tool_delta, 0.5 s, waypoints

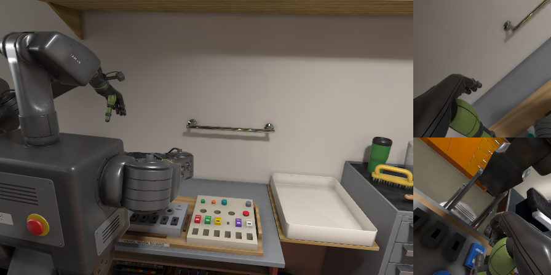R -312 608 836, 0 100 3, -11 3 -99, 23, tips 16 21 105, 17 75 108, 6 43 74, -10 40 66, -21 39 60. L -366 254 1026, 0 100 0, -22 0 -98, 96, tips 15 12 123, 21 -106 124, 4 -106 125, -13 -107 122, -28 -104 102. Base. Camera 681, 1 31 95, 100 -3 0

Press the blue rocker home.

R502502495497501501506t501494503i500500500m500500500r500500500l501500499 L499498501 B500500500
